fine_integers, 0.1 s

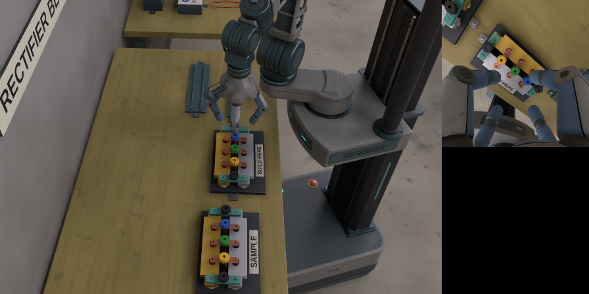R 395 89 190, 0 0 -100, -39 -92 0, 69, tips 0 -44 157, 44 0 158, 0 44 158, -44 0 158. Base. Camera 718 978 1122, -20 -64 -75, -96 29 1
39547,8935,18954,30772,-6309,16,6927,0,-4409,15716,4412,0,15757,0,4418,15752,-4427,0,15759,0,0,0

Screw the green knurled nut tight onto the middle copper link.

done
